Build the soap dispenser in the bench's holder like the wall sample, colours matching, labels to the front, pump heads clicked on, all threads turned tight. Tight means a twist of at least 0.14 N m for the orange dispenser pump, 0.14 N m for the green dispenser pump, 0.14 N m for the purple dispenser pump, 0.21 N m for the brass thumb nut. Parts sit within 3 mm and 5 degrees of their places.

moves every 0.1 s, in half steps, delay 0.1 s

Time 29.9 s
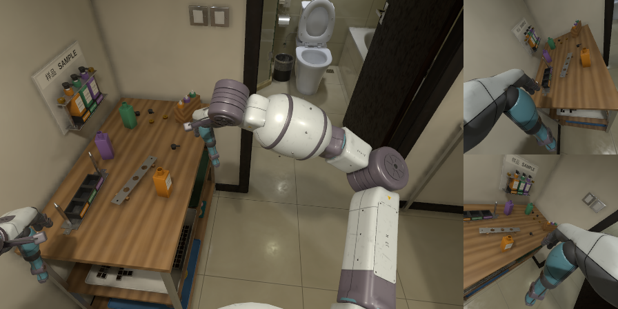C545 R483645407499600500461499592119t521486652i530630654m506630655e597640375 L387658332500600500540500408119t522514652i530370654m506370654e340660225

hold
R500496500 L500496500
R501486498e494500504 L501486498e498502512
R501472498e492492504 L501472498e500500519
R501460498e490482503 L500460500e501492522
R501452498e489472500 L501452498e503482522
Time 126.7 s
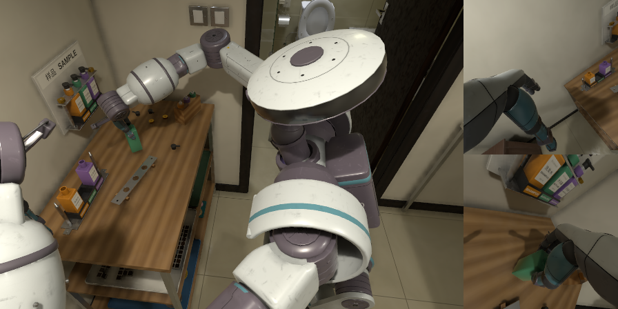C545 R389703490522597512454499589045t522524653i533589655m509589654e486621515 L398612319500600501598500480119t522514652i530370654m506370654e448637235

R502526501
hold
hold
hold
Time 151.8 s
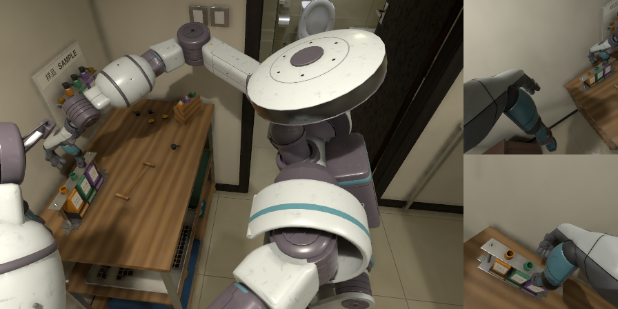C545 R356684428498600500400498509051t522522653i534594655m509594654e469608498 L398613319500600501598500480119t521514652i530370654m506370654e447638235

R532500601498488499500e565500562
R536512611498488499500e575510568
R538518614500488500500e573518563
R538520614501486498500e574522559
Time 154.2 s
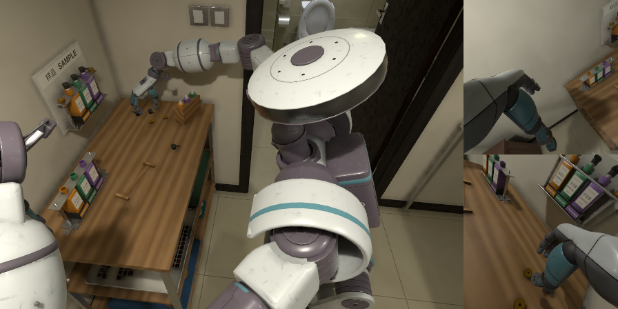C545 R395711548500600499408500461051t522522653i534594655m509594654e524631534 L398612320500600501598500480119t522514652i530370654m506370654e447638235

R502548507502500501500
R499526502
R500510500
hold
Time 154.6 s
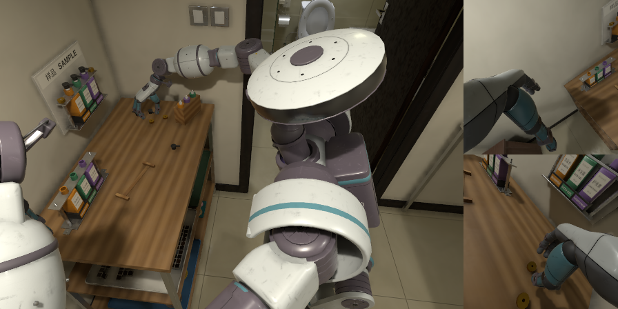C545 R395719550500600500408500461051t522522653i534594655m509594654e522635533 L398612320500600501598500480119t521514652i530370654m506370654e447638235

hold
hold
R502520494t500505500i500497500m500497500
R504542489t500503500i500499500m500499500e496512499
R504554489t500508499i500497499m500497499e495512496
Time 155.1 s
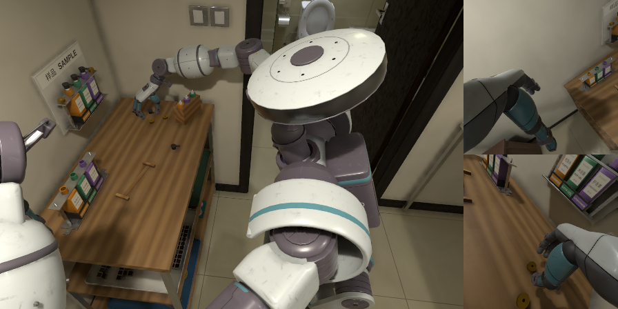C545 R396722549500600500408500461048t522524653i534593655m509592654e522636533 L398612320500600501598500480119t521514652i530370654m506370654e447638235

R501542496499498502500t500502500i500498500m500498500
R500524500t500502500
R502512501t500508499i499495500m499496499
Rt500499500i500499500m500499500
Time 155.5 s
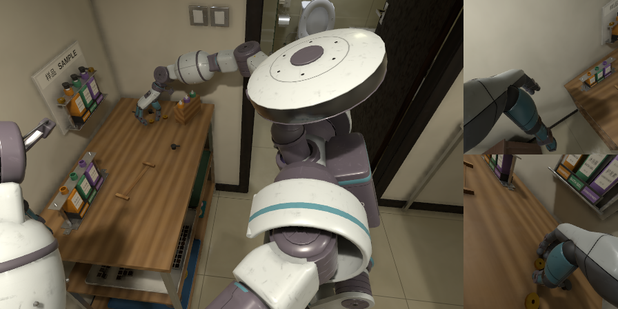C545 R396729548500600500408500460042t522528653i534590654m509590654e521638533 L398613320500600501598500480119t522514652i530370654m506370654e447638235

Rt500503500i500498500m500498500
Rt500506499i500496499m500496499
R499502502t501511498i500494499m500494499
R497500501t501513498i499493499m500494499
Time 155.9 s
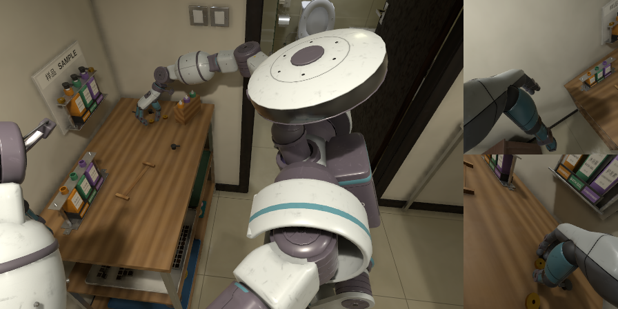C545 R396729548500600500408499460036t522531652i533588654m509587654e521638533 L398613319500600501598500480119t522514652i530370654m506370654e447638235

R496496501t501510498i499494499m500494499
R498496499t500508498i500495499m500495499
Ri500495499m500495499
Rt500507498i500495499
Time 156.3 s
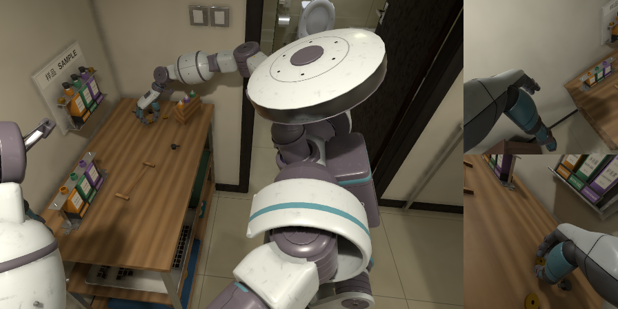C545 R396729548500600500408500460019t523542651i533582653m509582653e520638533 L398613320500600501598500480119t521514652i530370654m506370654e447638235

Rt500507498i499495499m500495499
Rt501508498
Ri499495499
Rt501509498m499495499
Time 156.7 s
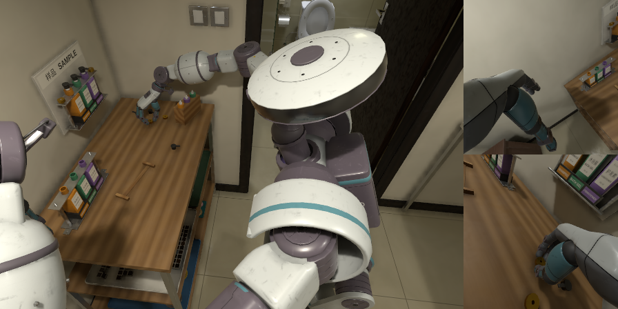C545 R396729548500600500408500460018t522542651i533581653m509580653e520638533 L398612320500600501598500480119t521514652i530370654m506370654e447638235

hold
Ri500494500
R500488500t501510497i500493499m500495498
R500470500
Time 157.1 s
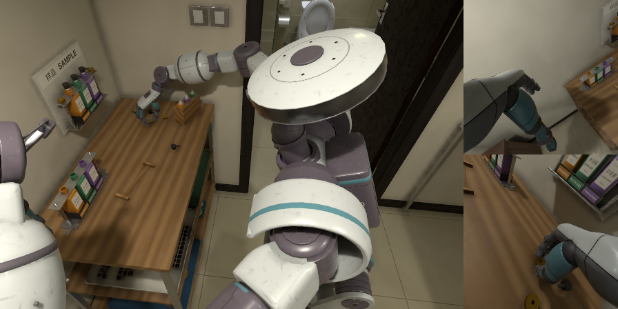C545 R396728548500600500408500460018t522542651i533581654m508580653e520638533 L398612320500600501598500480119t521514652i530370654m506370654e447638235

R498452495t501510497i499493498m500494498
R496448488
R495460485
hold
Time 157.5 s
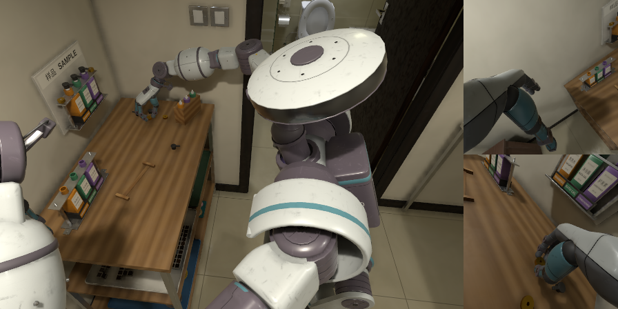C545 R395720546499600500408499460017t522542651i534580654m508579653e523635534 L398612320500600501598500480119t522514652i530370654m506370654e447638235

hold
hold
hold
R493480483e497486501
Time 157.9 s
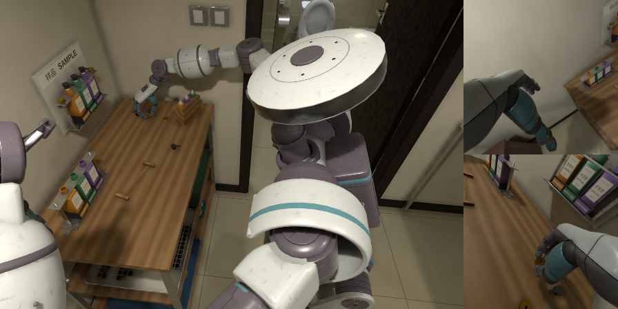C545 R395719546500600500408500460017t522542651i534580654m508579653e523635534 L398613320500600501598500480119t522514652i530370654m506370654e447638235

R486462463e497476501
R474450442e494472500
R473454428e490476498
R466456413e482476496
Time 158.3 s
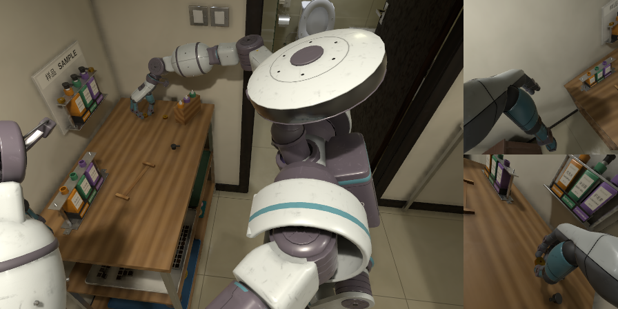C545 R392712538499600500408499460017t522542651i534580654m508579653e522630534 L398612320500600501598500480119t521514652i530370654m506370654e447638235

R460458405e479476493
R456458399e472476490
R458458398e468478488
R460460398e462476486
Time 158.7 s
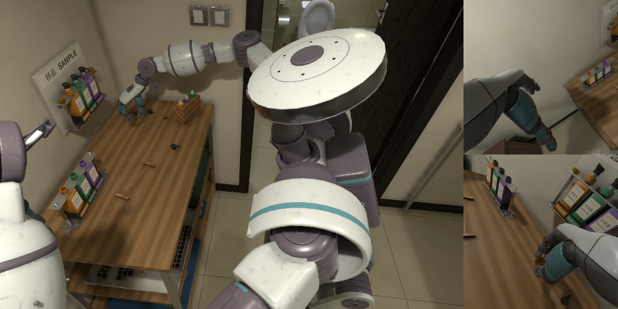C545 R385704522499600500408499460017t522542651i534580654m508579653e518626533 L398612320500600501598500480119t522514652i530370654m506370654e447638235

R458458398e459472483
R458460398t502511497i498492498m500495499
R458458398
R458460398e449474475
